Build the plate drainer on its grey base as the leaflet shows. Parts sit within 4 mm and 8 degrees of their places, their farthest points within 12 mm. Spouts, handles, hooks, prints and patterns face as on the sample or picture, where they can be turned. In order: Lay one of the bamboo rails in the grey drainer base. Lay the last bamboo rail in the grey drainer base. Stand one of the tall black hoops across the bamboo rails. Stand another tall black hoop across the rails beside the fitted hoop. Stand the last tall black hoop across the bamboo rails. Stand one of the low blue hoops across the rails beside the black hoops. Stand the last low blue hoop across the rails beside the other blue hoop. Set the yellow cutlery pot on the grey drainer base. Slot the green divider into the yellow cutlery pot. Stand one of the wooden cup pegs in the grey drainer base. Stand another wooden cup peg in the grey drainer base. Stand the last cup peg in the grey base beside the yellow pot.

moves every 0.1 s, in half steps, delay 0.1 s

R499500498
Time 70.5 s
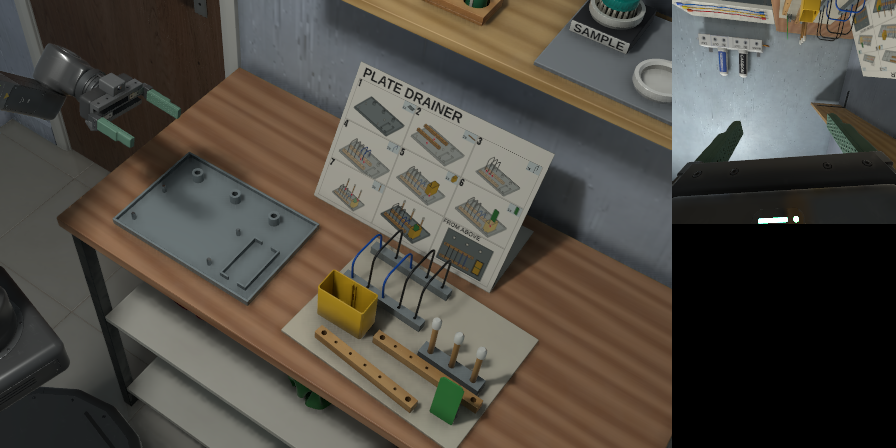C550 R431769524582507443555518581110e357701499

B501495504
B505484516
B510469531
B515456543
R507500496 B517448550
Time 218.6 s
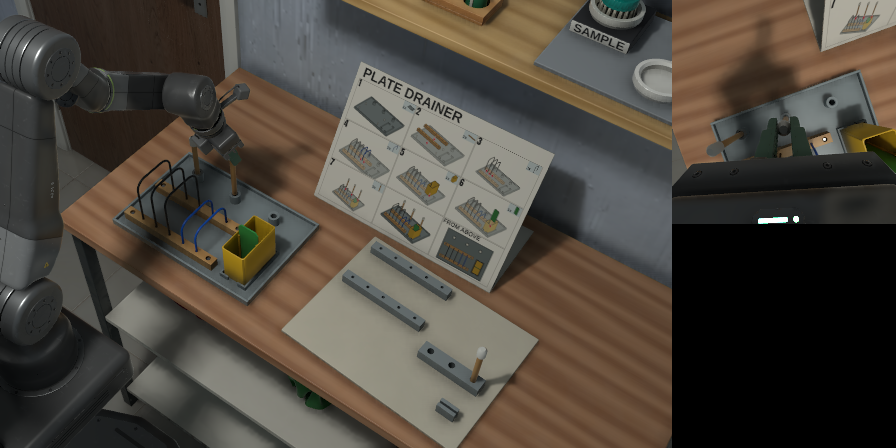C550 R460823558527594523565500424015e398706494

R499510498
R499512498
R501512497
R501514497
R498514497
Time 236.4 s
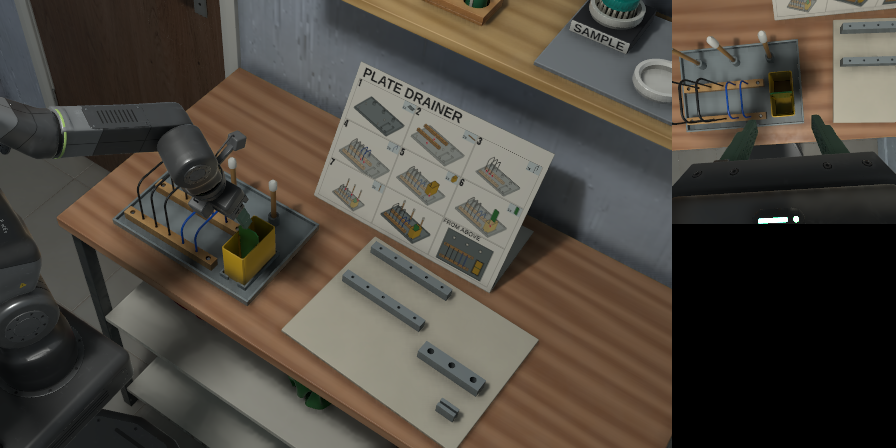C550 R464801502520593530582500443070e379696456

hold
hold
R501500502
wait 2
R498500501
hold
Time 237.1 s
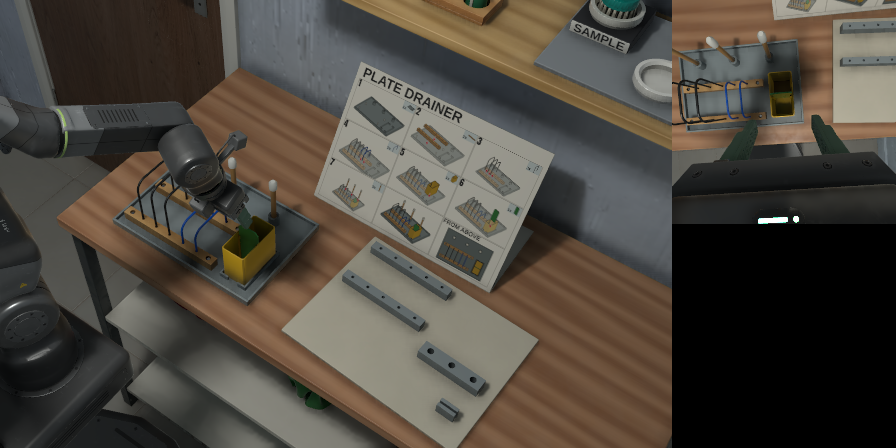C550 R464801503520593530582500443070e380696456

hold
hold
hold
hold
hold
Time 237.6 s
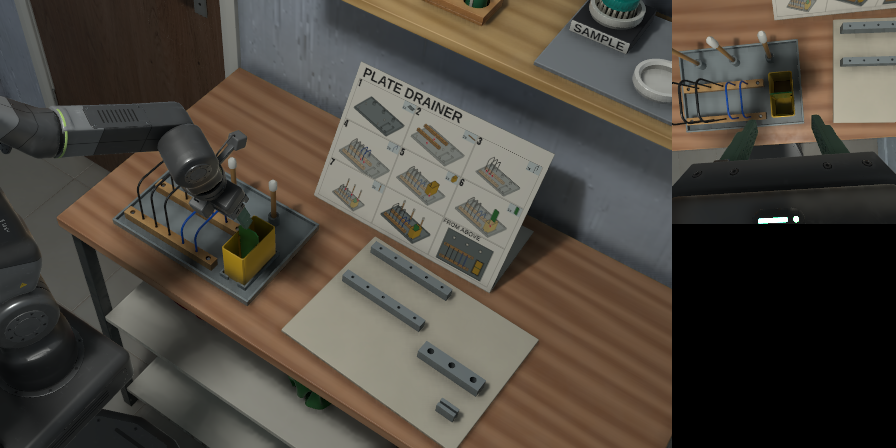C550 R464801503520593530582500443070e380696456

hold
hold
hold
hold
hold
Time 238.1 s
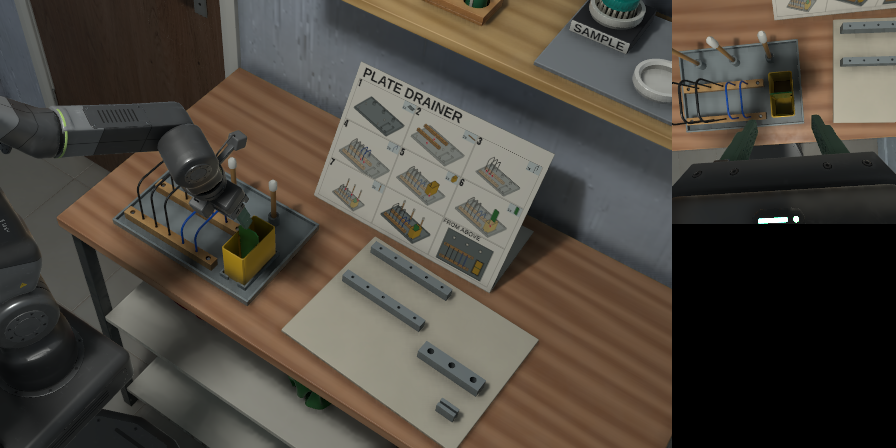C550 R464801503520593530582500443070e380696456

done
